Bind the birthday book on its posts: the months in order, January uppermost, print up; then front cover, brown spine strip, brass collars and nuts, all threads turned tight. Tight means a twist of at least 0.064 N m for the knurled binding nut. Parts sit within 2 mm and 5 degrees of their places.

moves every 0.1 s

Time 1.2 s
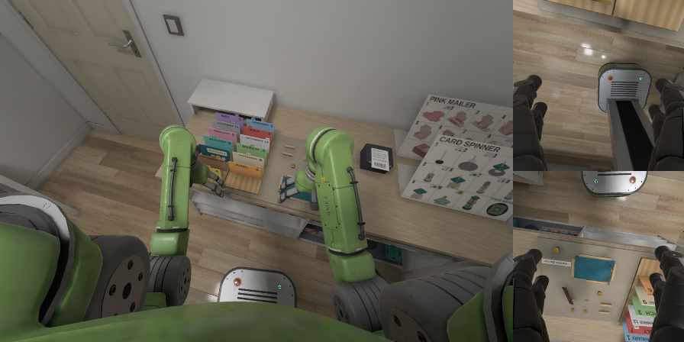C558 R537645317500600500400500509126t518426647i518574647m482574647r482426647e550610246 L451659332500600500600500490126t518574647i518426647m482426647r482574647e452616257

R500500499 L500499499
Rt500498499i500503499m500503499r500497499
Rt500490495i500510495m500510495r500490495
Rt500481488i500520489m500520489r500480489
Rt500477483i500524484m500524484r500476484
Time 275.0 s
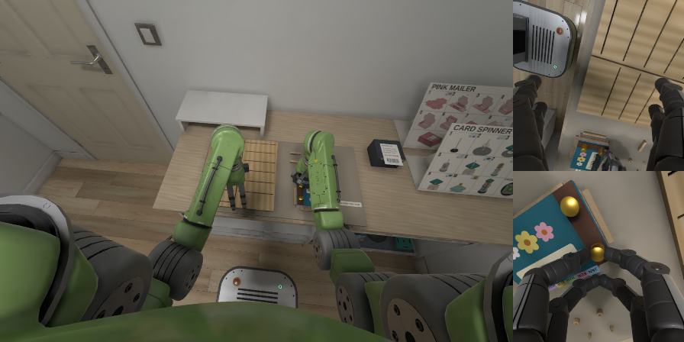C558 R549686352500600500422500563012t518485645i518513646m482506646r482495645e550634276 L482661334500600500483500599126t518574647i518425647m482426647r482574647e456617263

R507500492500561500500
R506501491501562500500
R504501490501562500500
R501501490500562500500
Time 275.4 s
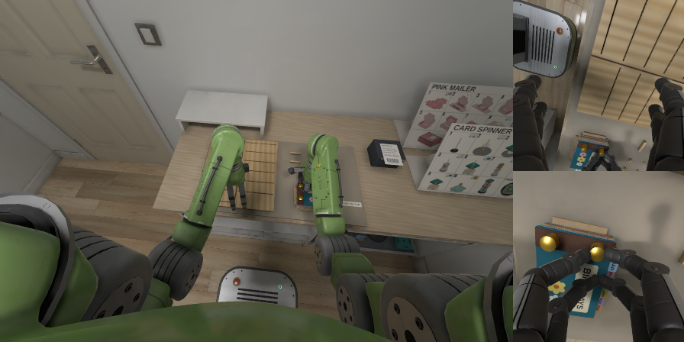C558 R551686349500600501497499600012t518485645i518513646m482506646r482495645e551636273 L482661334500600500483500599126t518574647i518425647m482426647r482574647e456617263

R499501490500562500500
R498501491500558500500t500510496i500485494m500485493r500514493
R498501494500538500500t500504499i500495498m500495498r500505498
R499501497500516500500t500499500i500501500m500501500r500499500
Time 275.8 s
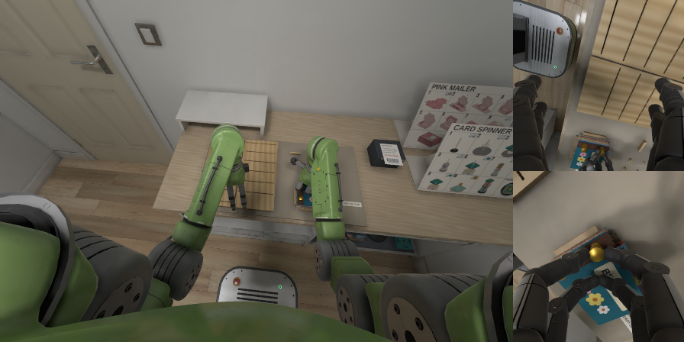C558 R550686346500600500559500581013t518484646i518513646m482507646r482495646e550638270 L482661334500600500483500599126t518574647i518425647m482426647r482574647e456617263

Ri500502500m500501500r500499500
R501501499500496500500t500499500i500502500m500501500r500498500
R502500502500476500500t500498500i500502500m500502500r500498500
R502499505500455500500t500497500i500504500m500503500r500497500
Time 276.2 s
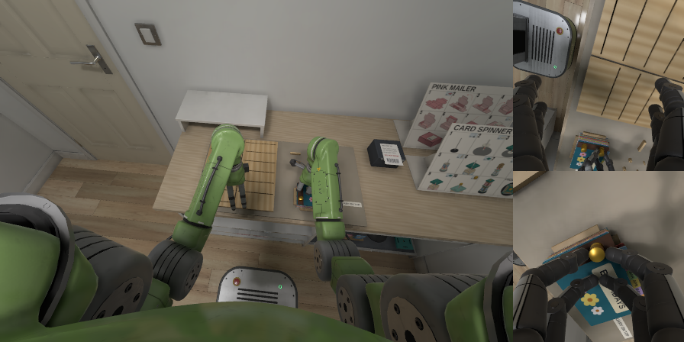C558 R550686346500600500542500591019t518482646i518516646m482509646r482492646e550638270 L482661333500600500483500599126t518574647i518425647m482426647r482574647e456617263

R501498508500443500500i500503500m500504500r500496500
R500499508500441500500m500509500r500490500
R499499508500441500500t500501500m500508500
R497499508501442500500i500501500m500506500r500493500
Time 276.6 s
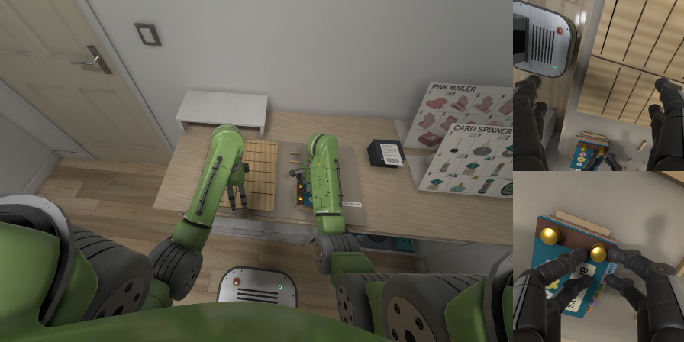C558 R550686350500600500462500592022t518480646i518519646m482517646r482483646e550636273 L482661333500600500483500599126t518574647i518425647m482426647r482574647e456617263

R495499507501441500500r500496501
R494499505500441499500
R492499504500441499500m500501500
R491499503500442500500
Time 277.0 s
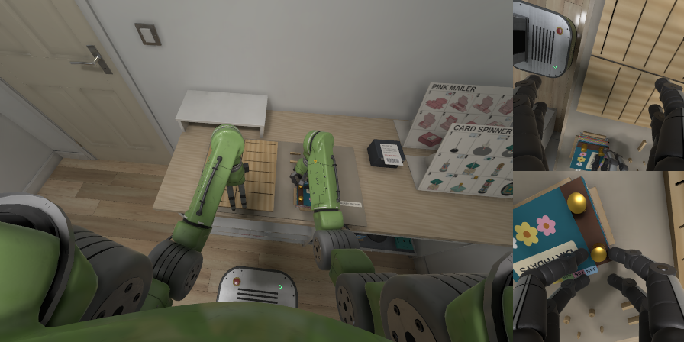C558 R548686352500600500406500534022t518481646i518519646m482519646r482481647e550634276 L482661333500600500483500599126t518574647i518425647m482426647r482574647e456617263

R491500501500442500500
R491500499500441500500
R491499497500441500500
R492499495500442500500
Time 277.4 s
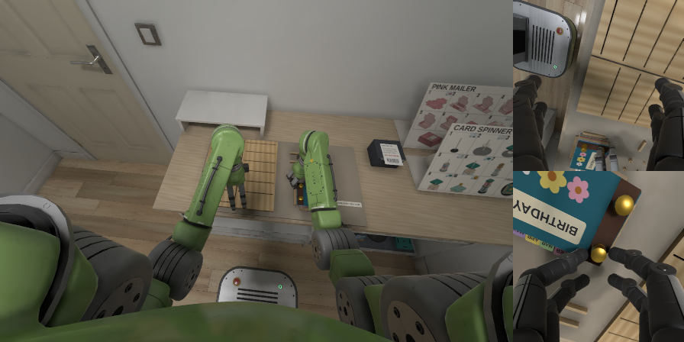C558 R544686352500600500411500454022t518481646i518519646m482519646r482481647e549633276 L482661333500600500483500599126t518574647i518425647m482426647r482574647e456617263

R493499493500441500500
R494499493501441500500
R495500492501442500500
R497500491500442500500
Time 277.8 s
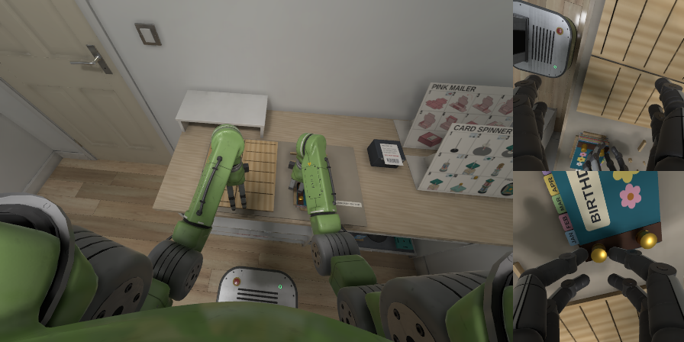C558 R542686349500600501473501404022t518481646i518519646m482519646r482481647e548632273 L482661333500600500483500599126t518574647i518425647m482426647r482574647e456617263

R499499490500441500500
R501499490500441500500
R503500490500441499500
R504500491500445499500
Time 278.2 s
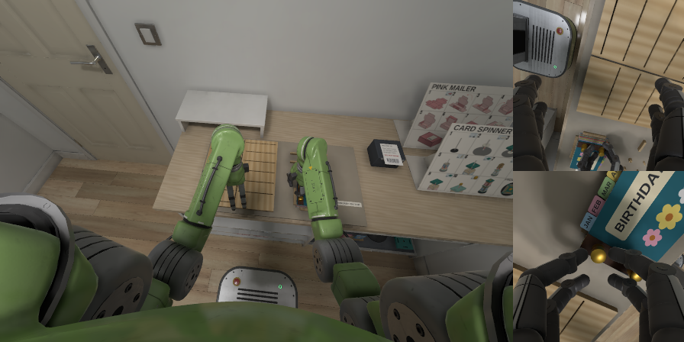C558 R542686346500600500553500415022t518481646i518519646m482519646r482481647e548631270 L482661333500600500483500599126t518574647i518425647m482426647r482574647e456617263

R503499494500464500500e501494495 Le500501501
hold
R500500499500498500500m500502501
hold
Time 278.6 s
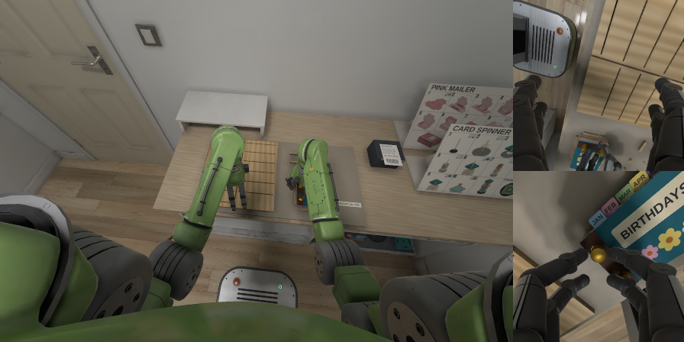C558 R543687345500600500570500429022t518481646i518519646m482518646r482481647e549630268 L482662333500600500483500599126t518574647i518425647m482426647r482574647e456618263

Rt500501501i500498501m500500501r500503500
Rt500504501i500496501m500496501r500505500
Rt500504500i500495500r500505500
R500499499500501500500t500503499i500495499m500496499r500505499
